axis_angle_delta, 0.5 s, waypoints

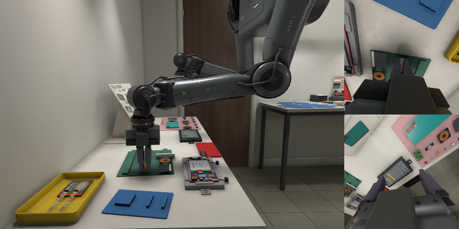R 330 -250 163, 0 0 -100, -50 -87 1, 94. L 464 210 22, 0 0 -100, 100 3 0, 10. Base. Camera 377 775 273, 0 -99 -17, -100 0 -3

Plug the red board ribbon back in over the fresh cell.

right position: 0.0 0.0 0.0
left position: -2.7 0.6 3.0; rotation: 0.11 0.08 -0.99 0.4; gripper: 0.9
